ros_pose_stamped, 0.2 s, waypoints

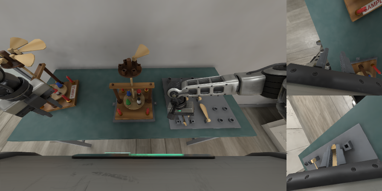R 270 -220 836, -39 -42 -82, 25 81 -53, 12. L 270 360 982, 0 0 -100, 89 -46 0, 34. Base. Head 0 57. Camera 110 0 1334, 55 0 -84, 0 -100 0
right_pose: {position: {x: 0.2701, y: -0.2195, z: 0.8357}, orientation: {x: -0.174, y: -0.938, z: 0.251, w: 0.163}}
right_gripper: {position: 0.0120}
left_pose: {position: {x: 0.2703, y: 0.3597, z: 0.9824}, orientation: {x: 0.854, y: 0.520, z: 0.001, w: 0.001}}
left_gripper: {position: 0.0336}
base: {forward: 0.0000, left: 0.0000, turn_left: 0.000}
head: {pan: 0.001, tilt: 0.994}

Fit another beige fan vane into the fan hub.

right_pose: {position: {x: 0.2707, y: -0.2180, z: 0.8556}, orientation: {x: -0.165, y: -0.940, z: 0.249, w: 0.163}}
right_gripper: {position: 0.0000}
left_pose: {position: {x: 0.2703, y: 0.3598, z: 0.9825}, orientation: {x: 0.854, y: 0.520, z: 0.001, w: 0.001}}
base: {forward: -0.0001, left: 0.0000, turn_left: 0.000}
